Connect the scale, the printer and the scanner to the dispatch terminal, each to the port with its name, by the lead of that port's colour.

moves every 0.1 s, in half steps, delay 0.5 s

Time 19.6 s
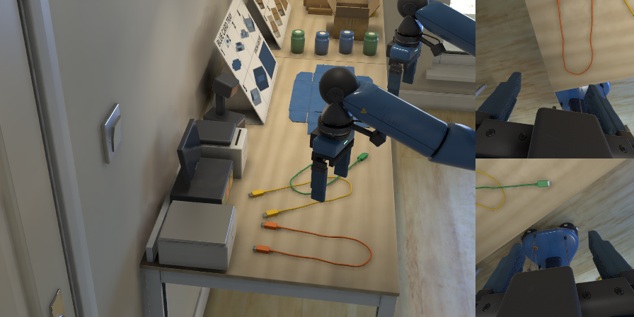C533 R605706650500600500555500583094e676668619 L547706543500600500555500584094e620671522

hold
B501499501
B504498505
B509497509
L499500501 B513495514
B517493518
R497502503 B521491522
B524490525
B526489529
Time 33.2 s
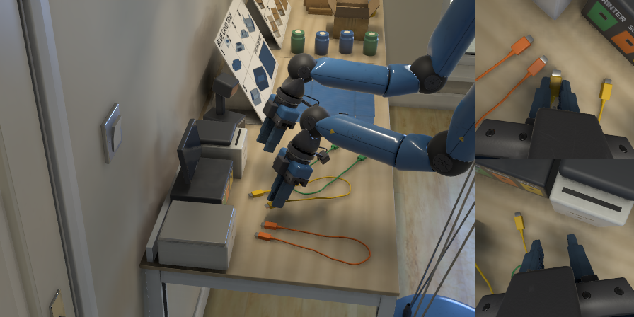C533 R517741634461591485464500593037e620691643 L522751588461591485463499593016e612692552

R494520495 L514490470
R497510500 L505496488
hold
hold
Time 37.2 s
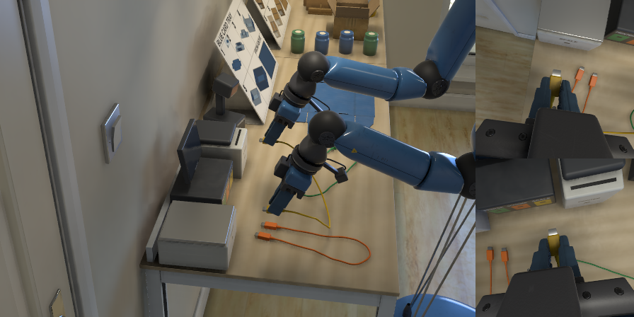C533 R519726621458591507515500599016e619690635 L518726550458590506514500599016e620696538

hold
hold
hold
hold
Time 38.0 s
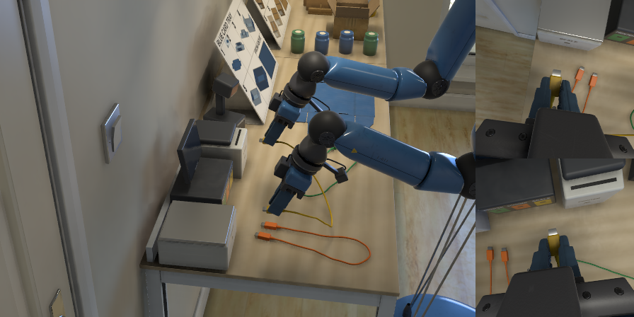C533 R519726621458591507515500599016e619690635 L518726550458590506514500599016e620696538

R471560490 L474558519
R468566490 L472566518
R467566491 L472568518
R466558493499500501500 L469560515
R466550498 L469548512
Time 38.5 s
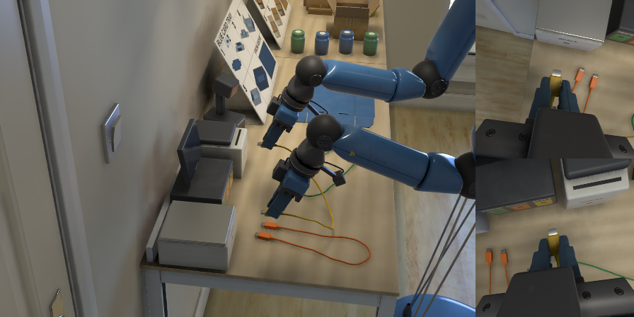C533 R517730620458591507515500599016e618690635 L517730551458590506514500599016e619695539

R470536503 L472534510
R477522504 L479524505
R489510503 L489512503
hold
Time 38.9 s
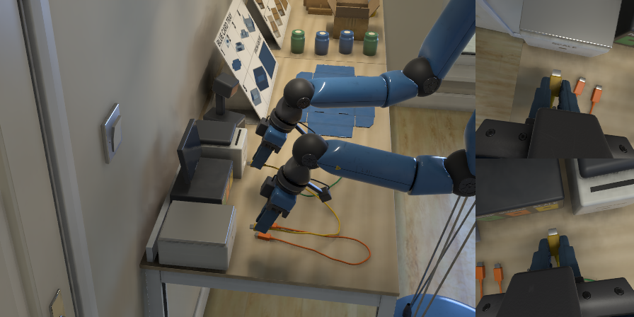C533 R510744618458591507515499599016e612687633 L511744556458591506514500599016e615694540

hold
hold
hold
hold
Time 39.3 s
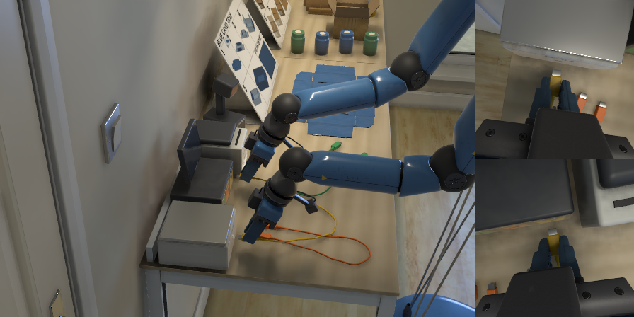C533 R504752618458591507516500599016e604683632 L505752558458590506514500599016e608693541

R496502499 L494500500
R491504497 L490498502
R490500499 L487498502
R489498500 L487500502
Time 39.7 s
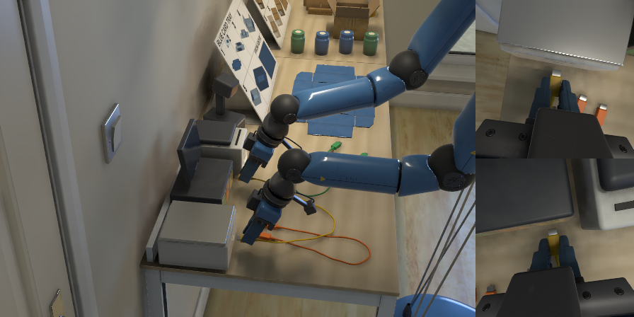C533 R503753618458590507516500599016e604683632 L504753558458590506514500599016e608693541

R487498502 L489498500
R489500503 L489500500
R485502502 L485502502
R482506502 L479504502
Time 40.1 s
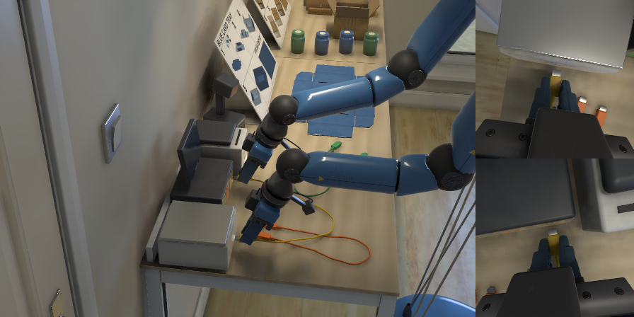C533 R502754618458591507516500599016e603682632 L503753558458590506514500599016e607692541

R479508502 L475506504
R475508504 L470508503
R476508502 L475508504
hold
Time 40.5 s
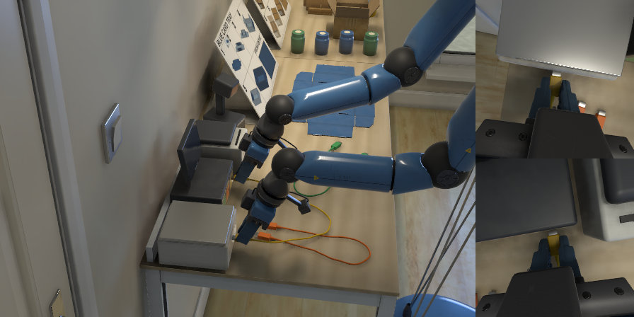C533 R500754618458591507515500599016e600680632 L501753558458591506514500599016e604691542

hold
R493504499 L492502500
R501500499 L501496499
R504498498 L503496500
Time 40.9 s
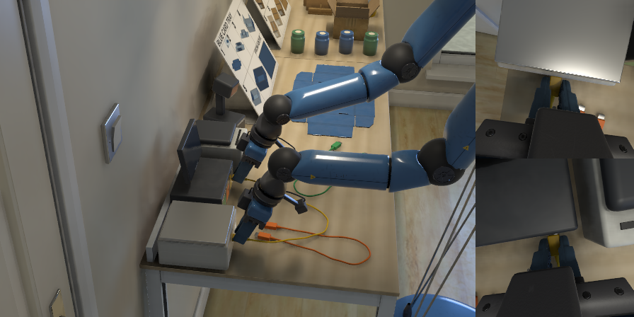C533 R499754619458591507516500599016e596677631 L500753558459591506514500599016e601690542

hold
L500496500
hold
hold
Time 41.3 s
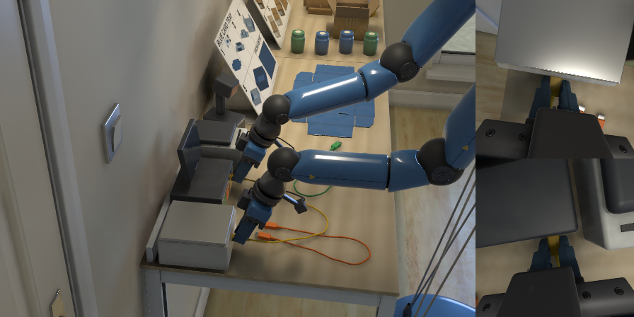C533 R499754619458591507516500599016e597678631 L500753558459591506514500599016e601690542

L500496500
R500498500500500500518 L499496501500500500518
hold
hold
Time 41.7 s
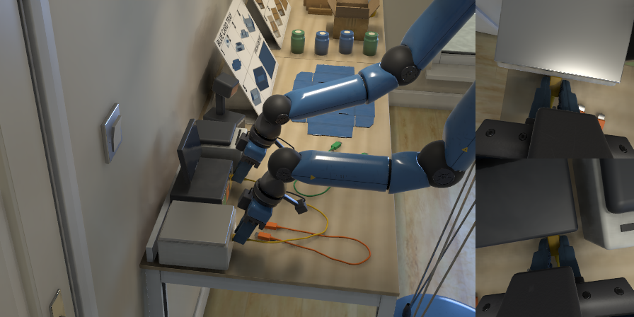C533 R499754619458591507515500599016e599679631 L500753558458591506514500599016e603691542

hold
L500498500
hold
R500498500 L501498499
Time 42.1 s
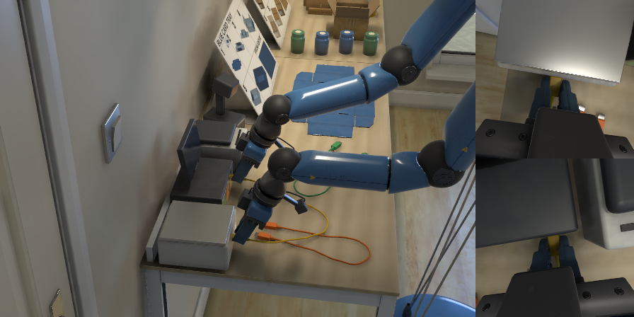C533 R499754619458591507516500599016e599679631 L500753558459591506514500599016e602691542

R506480500 L506486497
R517458497 L511470497
R530444482 L517454497
R538440465 L521446492
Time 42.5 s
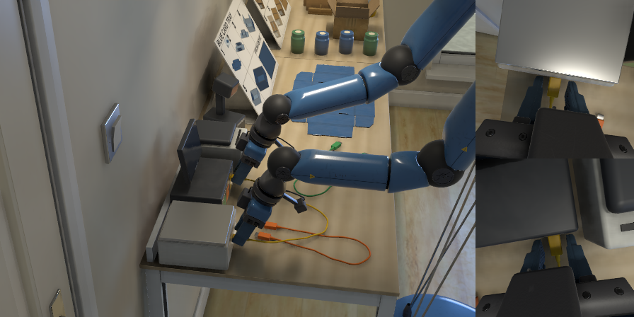C533 R499753618458591507515500599034e599679631 L499753559458591506514500599034e602691542

R547458443 L519448474500504500500
R554478422500500500503 L515458454500510500503
R553490413 L513476436500512500500
R550492413 L510492425500514500500
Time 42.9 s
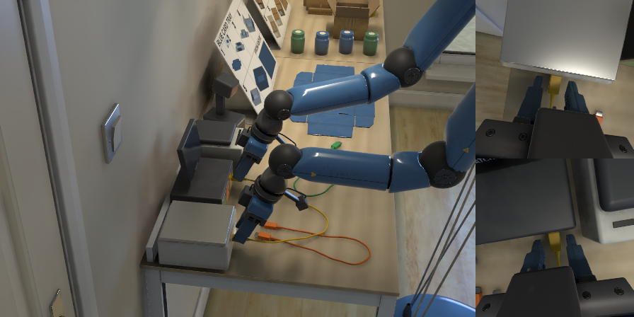C533 R500749618458591507515500599034e602681632 L500749558458591506514500599034e604691542

R549492412 L508500420500514500500
R546496415 L507500425500512500500
R534518431 L506498435500510500500
R521538448 L505496447500510500500
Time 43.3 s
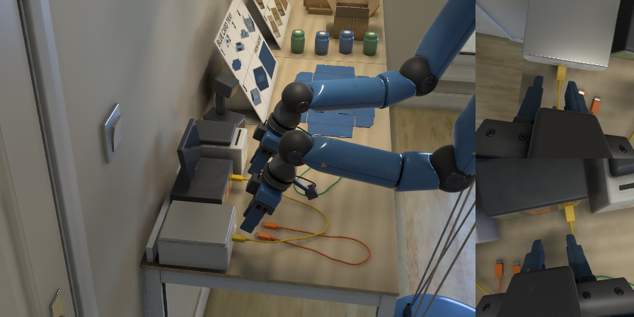C533 R511740606458590506515500599034e611686629 L504738553458591508517500598034e608693540

R505544472 L504496460500508500500
R494536489 L503498473
R493520499 L501500487499502499500
R499506501
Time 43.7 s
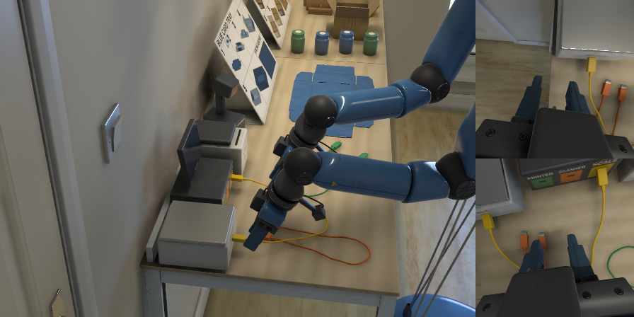C533 R522738587458590507515500599037e616687623 L507737536459590512527499596037e610693535

hold
L503498500
hold
hold
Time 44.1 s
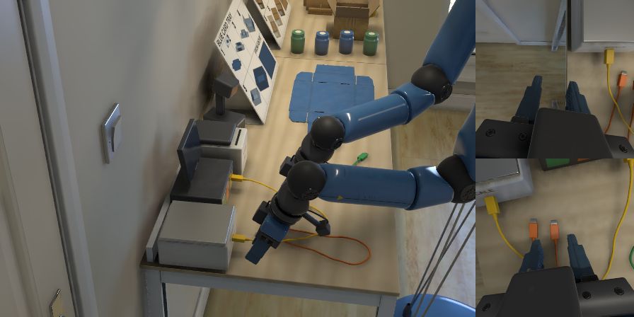C533 R523747579458590507516500599037e615685619 L508737526460590515533499594037e609693532

hold
hold
hold
R494514500500506500500
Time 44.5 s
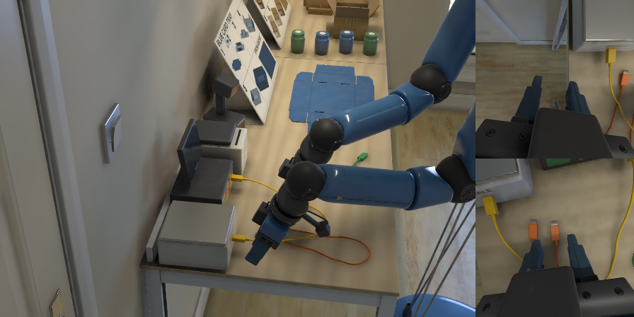C533 R523747580458591506515500599037e615685619 L508737526460591515533499594037e609693532

R489532500500512500500
R486540501500512500500
R486540501500510500500
R489536500500506500500
R493532502
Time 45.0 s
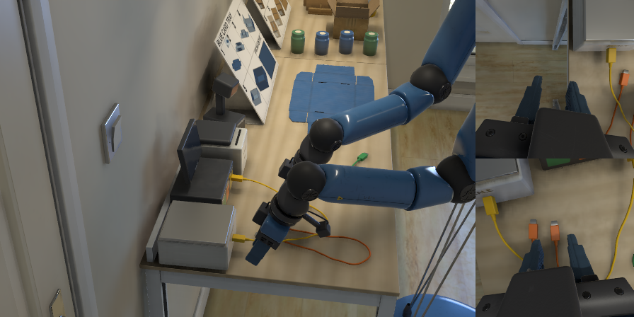C533 R523748580458591507516500599037e615685619 L508737526460591515533499594037e609693532

R497526503
R499518501
hold
hold
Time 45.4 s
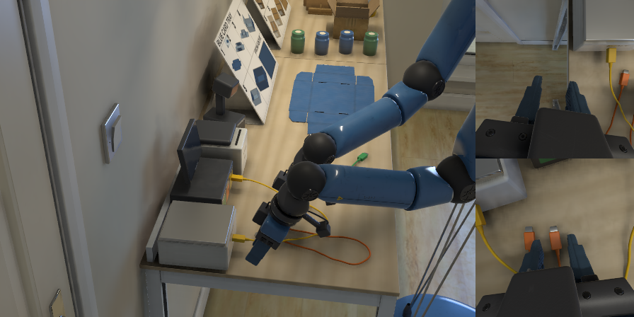C533 R520757580459591510524500597037e609682616 L508737526460591515533499594037e609693532

R501500499500500500463
hold
hold
hold
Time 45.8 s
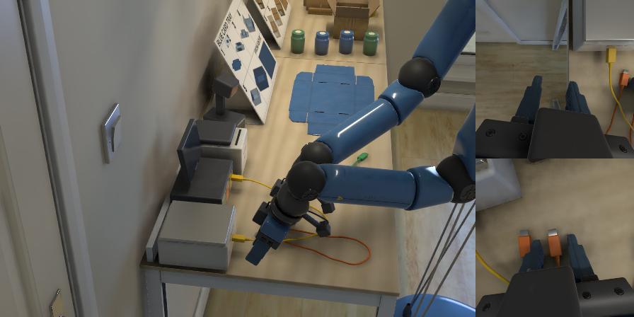C533 R519762580459591511525500597037e606679614 L508737526460591515533499594037e609693532

hold
hold
hold
hold
R501496501 L501500501
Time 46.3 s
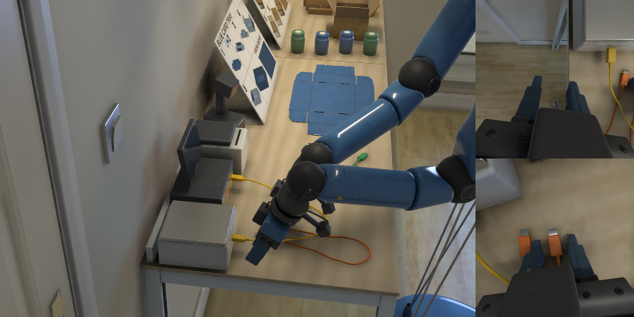C533 R519762580459591510525500597034e606679614 L508737526460591515533499594037e609693532

R500476503 L506500520
R500454508 L511502541
R504442534 L518504563
R511442562 L521504580
R519452586 L525506591
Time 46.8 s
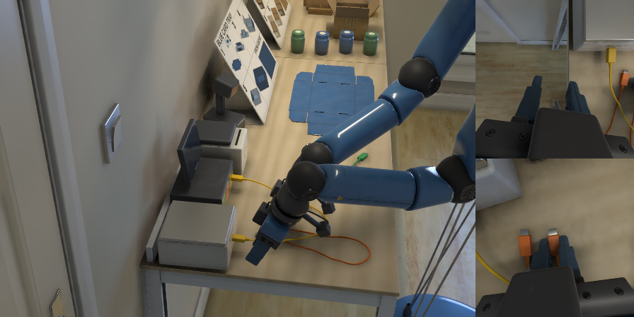C533 R519762580459591510525500597016e606679614 L508737526460591515533499594037e609693532

R522462597 L525506594
R518468601 L528506594
R514468600 L526508590
R514470594 L521518577
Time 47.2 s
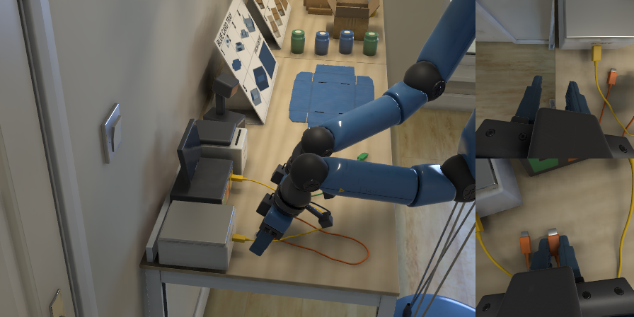C533 R520752585459591510524500597016e610683618 L511738536460591514533499594037e612694534

R513474583 L515526563
R511480565 L507530539
R507484545 L499530516
R504492523 L496518504
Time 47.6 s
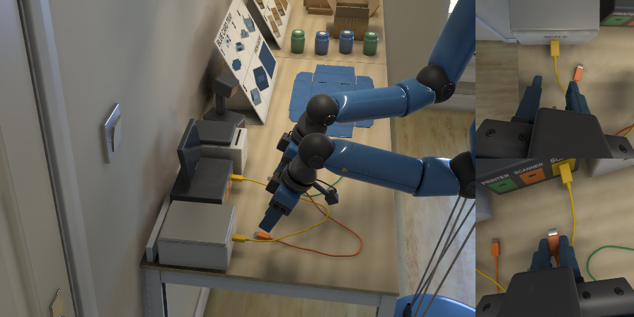C533 R524743606459591510524501597016e621690630 L516739557460591514533500594037e618695538

R499498507
hold
L501500499
hold
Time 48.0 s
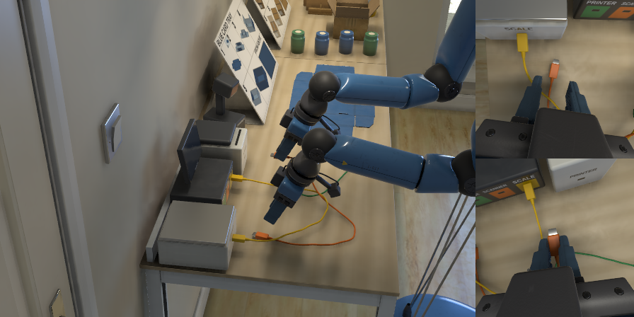C533 R527738622459591510524500597016e627693636 L519745569460591514533500594037e620695541

L500500500500500500489
L496506502500498500500
L490514502500496500500
L490518502500496500500
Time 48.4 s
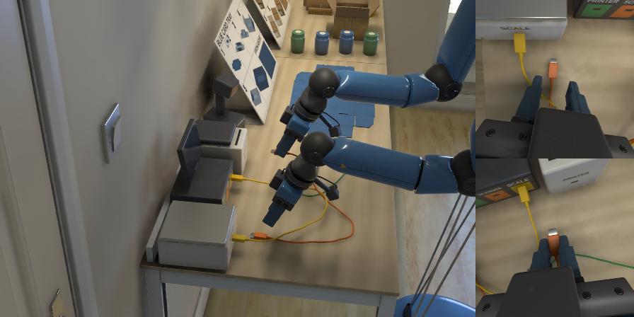C533 R527737624459591511525500597016e628693637 L518746569460591515533499594037e619695541

L490520505500494500500
L487528505500492500500
L483538503500492503500
L486538503
L492534503500498500500
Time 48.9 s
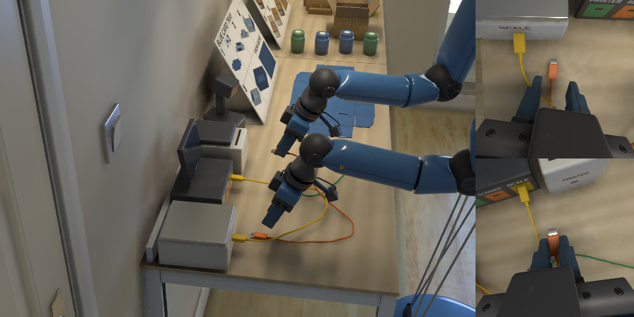C533 R527737624459591510525500597016e628693637 L517748569460591514532499595030e618695541

L497526503
L501518501
L503510500
hold
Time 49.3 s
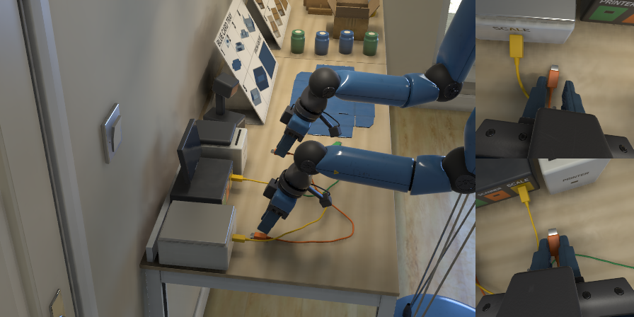C533 R527737624459591510525500597016e628693637 L514755570459590512527500596026e615694542

hold
L500498500500500500474
hold
L500500500
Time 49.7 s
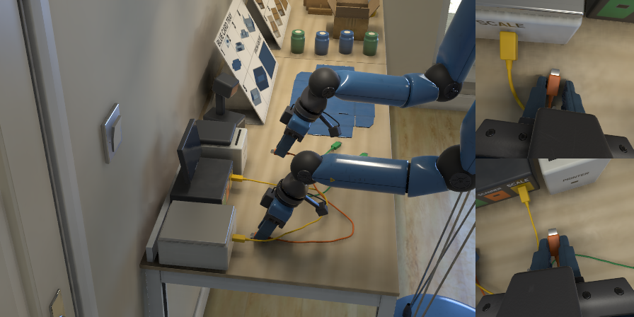C533 R526737624459591510525500597016e628693637 L513761570459591511526500597026e613694543

hold
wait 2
R500498503 L500496500
R499494521500504500500 L501478499
R500490544500506500500 L501458499
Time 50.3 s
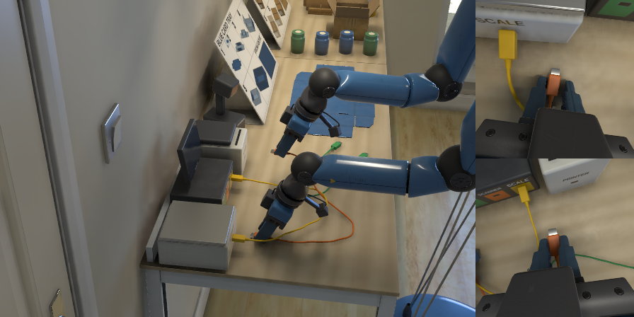C533 R527737624459591510525500597016e628693637 L513762570459590511526500597026e613694543

R500484568500508500500 L504438504
R500480585500510500500 L506422514
R499478595500512500500 L507420534500496500500
R500478600500512500500 L508424551500494500500
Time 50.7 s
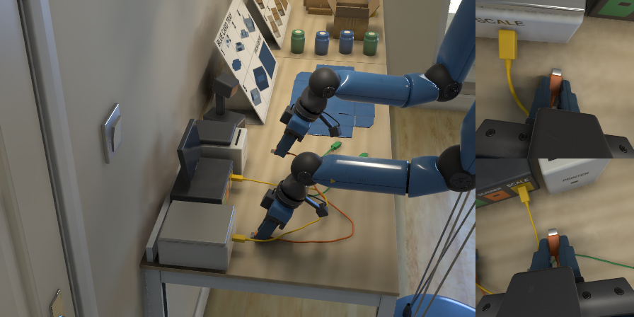C533 R527737625459591510525500597016e628693637 L513761570459590511526500597016e613694543

R498476602500512500500 L504432564499492499500
R500478600501512499500 L500440571500490500500
R497478595503512500500 L500450571501492499500
R495478582501510501500 L501458564501494499500
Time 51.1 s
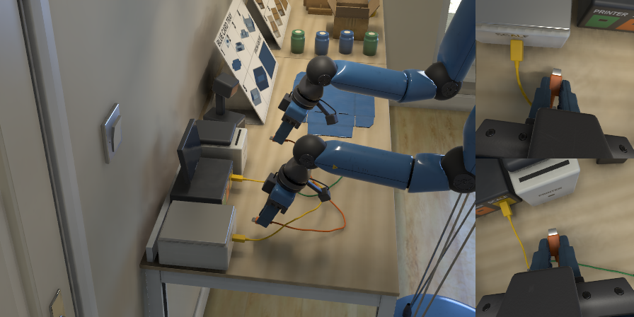C533 R526734638459591513530500595016e628694640 L514748572459590512526500597016e615694543

R498484561500508500500 L500468547500494500500
R500488541500506500500 L503480530
R501494520 L502488515
R502498504
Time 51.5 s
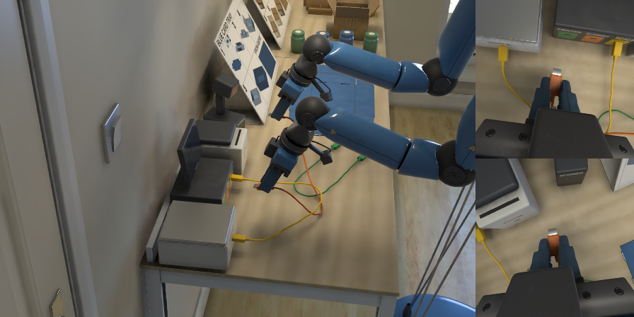C533 R526729661461591516539501592016e626693645 L515733585458590508520500598016e612693547

hold
hold
hold
hold
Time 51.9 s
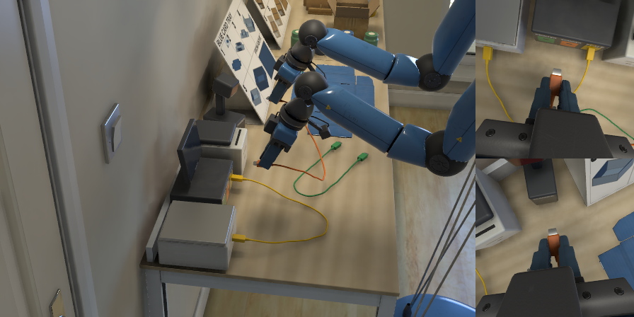C533 R525726675462591518545501590016e623692649 L515726596458590507516500599016e607691553

hold
hold
hold
hold
